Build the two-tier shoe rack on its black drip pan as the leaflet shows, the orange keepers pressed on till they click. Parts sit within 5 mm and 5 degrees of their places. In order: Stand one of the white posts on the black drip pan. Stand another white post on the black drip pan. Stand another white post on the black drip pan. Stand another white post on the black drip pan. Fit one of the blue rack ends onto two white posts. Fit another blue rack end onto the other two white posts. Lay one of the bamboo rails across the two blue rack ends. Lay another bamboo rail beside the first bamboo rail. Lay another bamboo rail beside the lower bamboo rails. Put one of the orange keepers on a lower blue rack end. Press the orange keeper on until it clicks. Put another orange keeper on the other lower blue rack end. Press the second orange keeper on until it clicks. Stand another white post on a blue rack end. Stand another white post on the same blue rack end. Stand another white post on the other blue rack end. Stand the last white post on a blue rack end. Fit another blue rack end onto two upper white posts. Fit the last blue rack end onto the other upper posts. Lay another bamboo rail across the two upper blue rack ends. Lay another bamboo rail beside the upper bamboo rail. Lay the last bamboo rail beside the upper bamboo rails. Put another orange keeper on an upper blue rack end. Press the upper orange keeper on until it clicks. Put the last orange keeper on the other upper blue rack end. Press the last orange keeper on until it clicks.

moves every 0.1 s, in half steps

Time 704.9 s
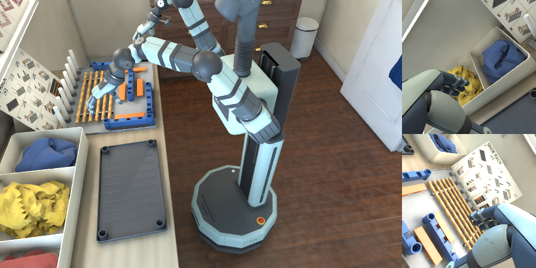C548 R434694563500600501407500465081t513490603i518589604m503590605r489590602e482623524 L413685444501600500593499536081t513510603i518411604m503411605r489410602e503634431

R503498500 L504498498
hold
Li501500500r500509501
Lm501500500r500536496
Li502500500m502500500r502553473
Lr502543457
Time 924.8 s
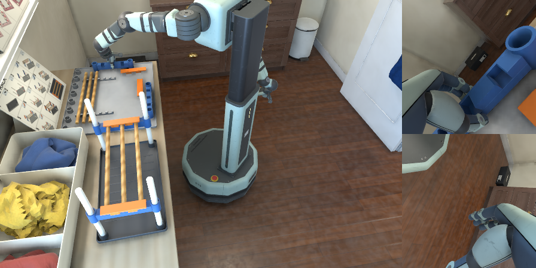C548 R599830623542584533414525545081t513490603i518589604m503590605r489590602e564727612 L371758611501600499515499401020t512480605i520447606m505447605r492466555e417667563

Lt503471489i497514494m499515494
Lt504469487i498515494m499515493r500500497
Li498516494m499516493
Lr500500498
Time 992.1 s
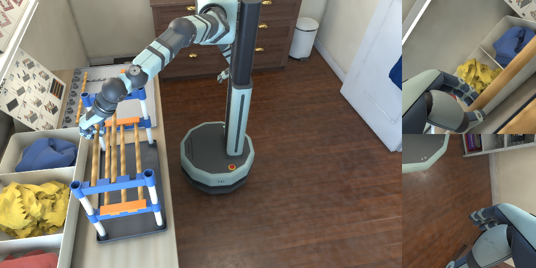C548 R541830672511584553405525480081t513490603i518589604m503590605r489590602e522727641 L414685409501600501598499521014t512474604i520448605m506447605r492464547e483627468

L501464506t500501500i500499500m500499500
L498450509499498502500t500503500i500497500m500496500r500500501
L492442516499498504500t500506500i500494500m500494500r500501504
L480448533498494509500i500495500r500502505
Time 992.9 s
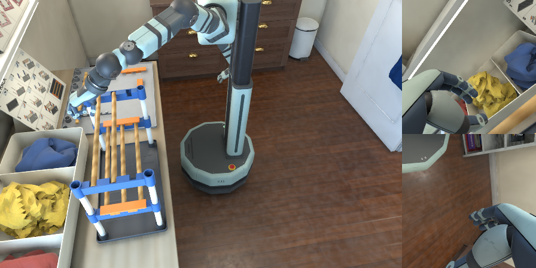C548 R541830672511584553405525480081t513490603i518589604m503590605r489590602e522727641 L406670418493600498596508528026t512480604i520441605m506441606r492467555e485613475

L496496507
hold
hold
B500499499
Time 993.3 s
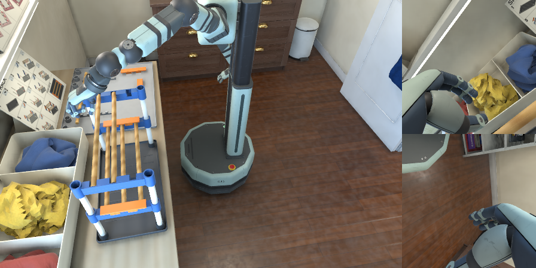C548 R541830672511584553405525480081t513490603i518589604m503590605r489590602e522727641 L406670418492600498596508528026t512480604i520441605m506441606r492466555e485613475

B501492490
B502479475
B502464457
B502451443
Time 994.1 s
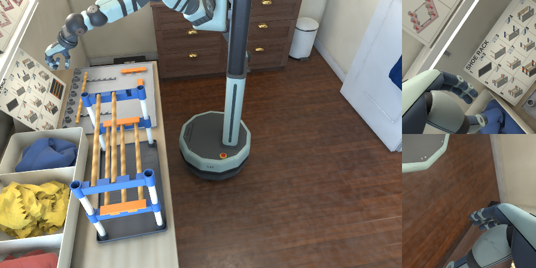C548 R561830697524584548403525504081t513490603i518589604m503590605r489590602e535727671 L365669487492600500600508503026t512480604i520441605m506441606r492466555e456612520

B502463454
B501477471
hold
hold
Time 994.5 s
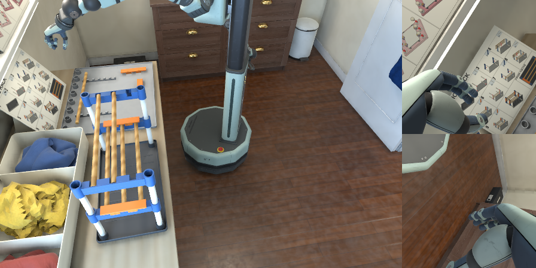C548 R571830703528585545404525513081t513490603i518589604m503590605r489590602e542727681 L356669514492600500599508493026t512480604i520441605m506441606r492466555e449613538

hold
hold
hold
hold
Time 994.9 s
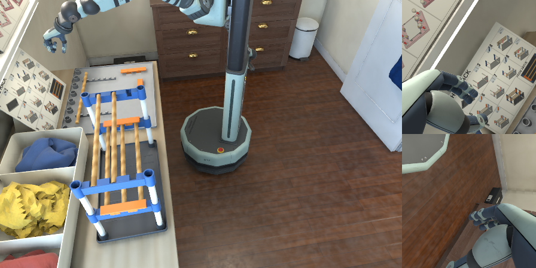C548 R570830702528584546404525513081t513490603i518589604m503590605r489590602e541727680 L356670510492600501599508494026t512480604i520441605m506441606r492466555e449613537

hold
hold
hold
hold
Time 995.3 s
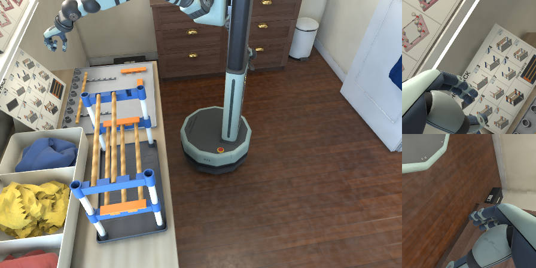C548 R570830703528584546404525513081t513490603i518589604m503590605r489590602e541727681 L356670511492600501599508494026t512480604i520441605m506441606r492466555e449613537

L500518510500498503500i500501500m500501500
L496540523499496504500t500499500
L493564533501494506500t501495499i499503499m500503499r500500499
L491580539501494508500t500498500i500501500m500501500r500500501
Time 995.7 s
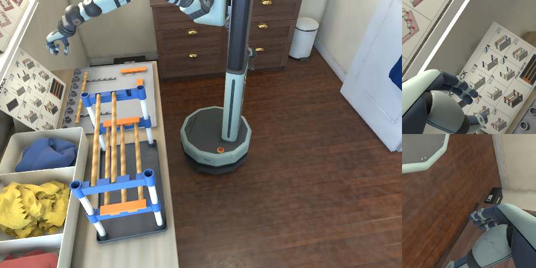C548 R570830703528584546404525513081t513490603i518589604m503590605r489590602e541727681 L355677515489599501599511496023t512478604i520443605m506443605r492466555e448613538

L490594541500494510500t500497500i500502500m500502499r500499500
L490596544500492510500t500502500i500500501m499500500r500500501
L489596545500492510500t500501500
L490596546500492510500t500501501m500499501
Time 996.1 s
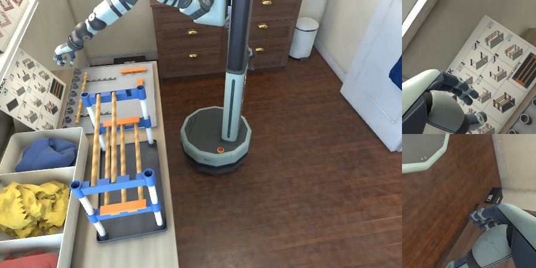C548 R570830702528584546404525513081t513490603i518589604m503590605r489590602e541727681 L352697523482598500598518501022t513478604i520443606m505444605r492466556e443618539

L489596545500492510500
L489596545500492510500
L489594545500492510500
L489596545500492510500
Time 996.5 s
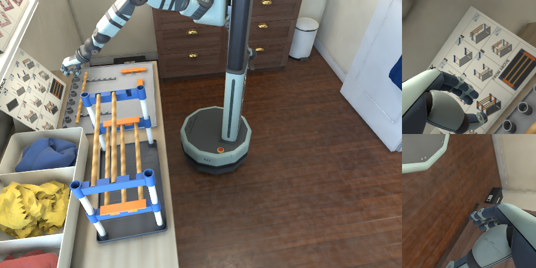C548 R570830703528584546404525513081t513490603i518589604m503590605r489590602e541727681 L349718532476597498597524507022t512478605i520443606m505443606r492466556e435628542

L489594545500494510500
L489594545500494510500
L490590544500492510500
L490584541498492509500
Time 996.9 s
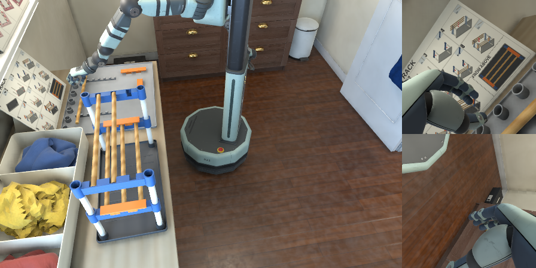C548 R570830702528584546404525513081t513490603i518589604m503590605r489590602e541727681 L346737541470595497595530512022t512478605i520443606m505443606r492466556e427643548

L493564530499494507500
L496544523
L500520513500498503500
hold
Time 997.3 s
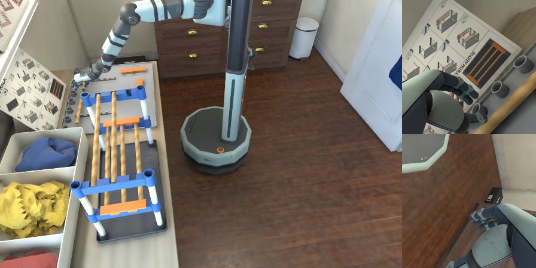C548 R570830703528584546404525513081t513490603i518589604m503590605r489590602e541727681 L344748546467594495593534514022t512478605i520443606m505443606r492466556e424653553

L502498501499500502500
L503498500
hold
hold
hold
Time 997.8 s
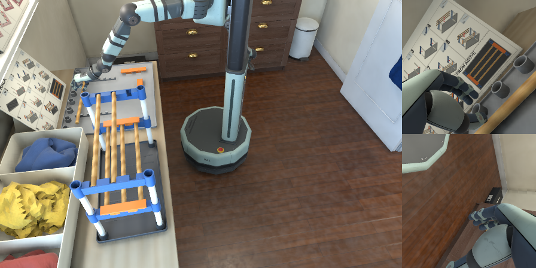C548 R570830703528584546404525513081t513490603i518589604m503590605r489590602e541727681 L344748545466594495593534514022t512478605i520443606m505443606r492466556e424653553

L502510501
L501522498500500497500
L501532498
L502532501
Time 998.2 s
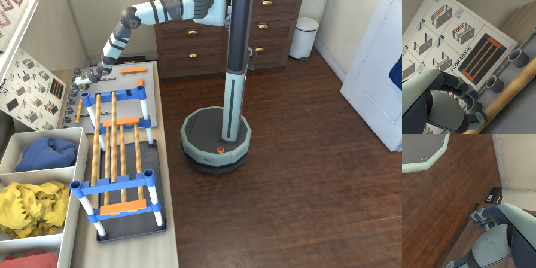C548 R570830703528584546404525513081t513490603i518589604m503590605r489590602e541727681 L344752545467594495593533514022t512478605i520443606m505443606r492466556e424657554

L503530503
L502522501
L503516500
L503512500
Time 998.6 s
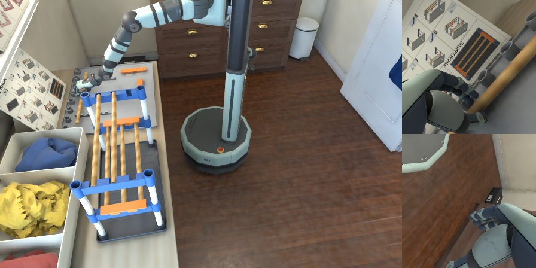C548 R570830703528584546404525513081t513490603i518589604m503590605r489590602e541727681 L344758545467594495593533514022t512478605i520443606m505443606r492466556e424663555

L502506501
hold
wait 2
Lt500495500i500505500m500505500
Lt500494500i500507500m500506500
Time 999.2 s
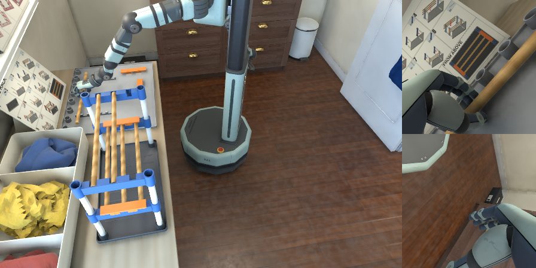C548 R570830703528584546404525513081t513490603i518589604m503590605r489590602e541727681 L344759545467594495593533514020t513477605i520444606m505444606r492466556e424664555

Lt500494499i500507499m500506499
Lt500494499i500502499m500501499
L504498501t500497499i500504499m500503499
Lt501493498i499507498m500505498r500500498
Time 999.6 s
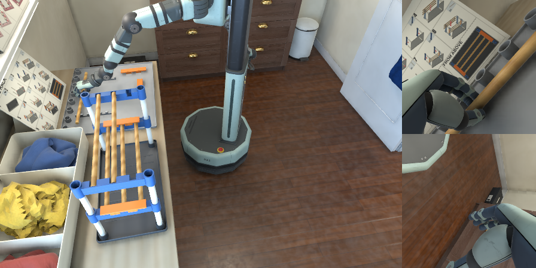C548 R570830702528584546404525513081t513490603i518589604m503590605r489590602e541727681 L344759545467594495593533514013t513472605i520447606m506447606r492466556e424664555

Lt501489496i499510497m499508497
Lt501487496r500500497
Lt501488496
Li498509497m500507497r500500498
Lr500500498
Lr500500498
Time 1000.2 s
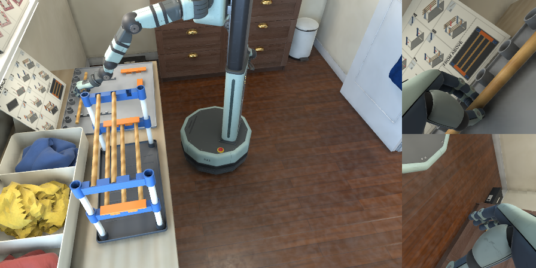C548 R570830702528584546404525513081t513490603i518589604m503590605r489590602e541727681 L344759545467594495593533514011t513472604i520448606m505448605r492466551e424664555

hold
L504486501r500500498
L503464503
L504442498
L504428493500502500500r500499498
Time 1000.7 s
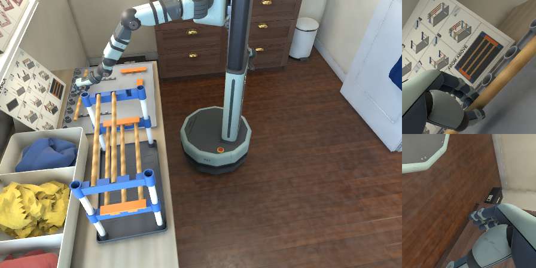C548 R570830702528584546404525513081t513490603i518589604m503590605r489590602e541727681 L344755545467594495593533514011t512472604i520449606m505448605r492466549e424658554

L510422482501504496500e516426469
L518414466501506493500e526420456
L527412452500508490500
L531410447500510490500t502487496m500506498r500499499
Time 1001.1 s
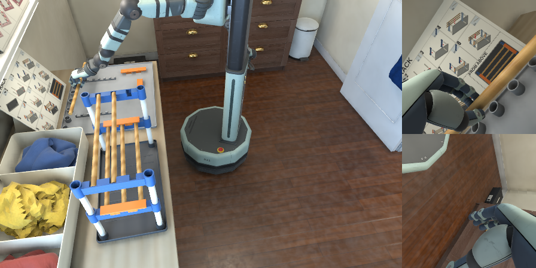C548 R570830703528584546404525513081t513490603i518589604m503590605r489590602e541726680 L347736539471596496595529511011t512472604i520449606m505448605r492465548e428642546

L531408447502510488500
L531408447502510488500
L531408447499510489500
L532410446499510489500
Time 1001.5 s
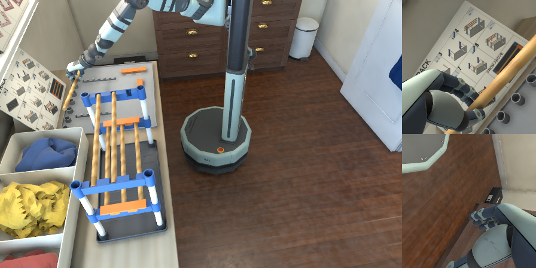C548 R570830702528584546404525513081t513490603i518589604m503590605r489590602e541727681 L354718528479598499598521504011t513472604i520449606m506448605r492464547e438628539

L532408446499510489500
L532408446500510490500
L532408446500510490500
L532410446499510489500
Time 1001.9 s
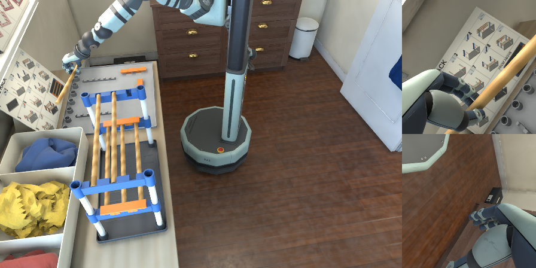C548 R570830702528584546404525513081t513490603i518589604m503590605r489590602e541727681 L359702518485599500599515497011t513472604i520449606m506448605r492464547e447618535

L532410446499510489500
L531410447499510489500
L531412447499510489500
L530418452499510489500
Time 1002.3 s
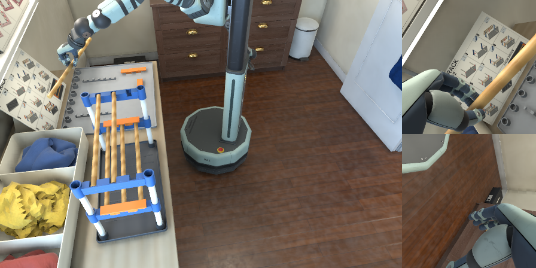C548 R570830702528584546404525513081t513490603i518589604m503590605r489590602e541727681 L365684506493600501599507490011t513472604i520449606m506448605r492464547e453614533

L526432459498508490500
L520448473498506493500
L513466485
L507484495
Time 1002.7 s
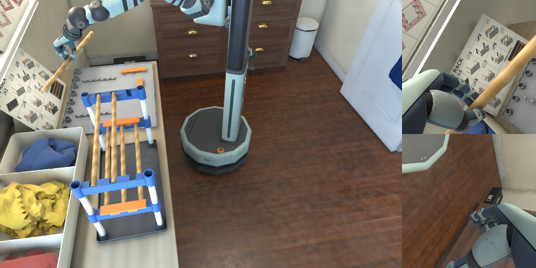C548 R570830702528584546404525513081t513490603i518589604m503590605r489590602e541727681 L370671498500600500599500485011t513472604i520449606m506448605r492464547e455614531

hold
hold
L502498501
hold
hold
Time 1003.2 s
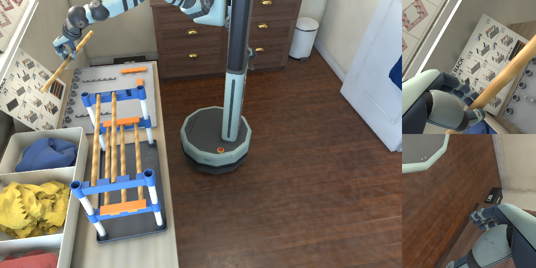C548 R570830703528584546404525513081t513490603i518589604m503590605r489590602e541727681 L370670498500600500599500485011t513472604i520449606m506448605r492464547e455614531

B498503504
B493512516
B485525534
B478537551
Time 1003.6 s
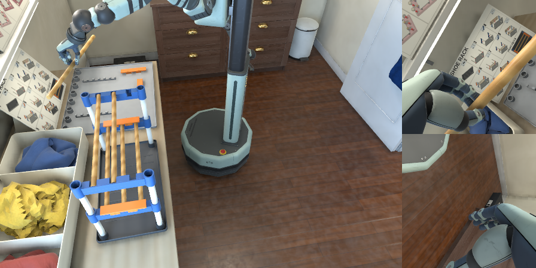C548 R567830699525585547403525507081t513490603i518589604m503590605r489590602e540726676 L380670483500600499600500491011t513472604i520449606m506448605r492464547e461614523

L510504482503500500500 B472545563
B469549569
L503498500 B468549569
B471544563
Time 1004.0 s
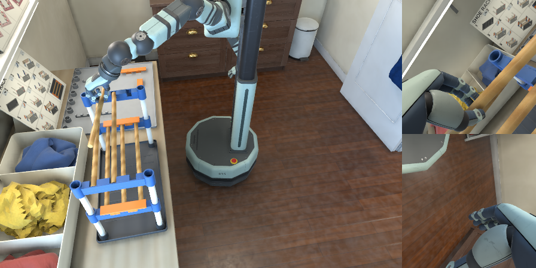C548 R560829682515584552404525488081t513490603i518589604m503590605r489590602e538726656 L420671432500600501599500511011t513472604i520449606m506448605r492464547e489614491

B477537552
B484526537
B492513519
hold
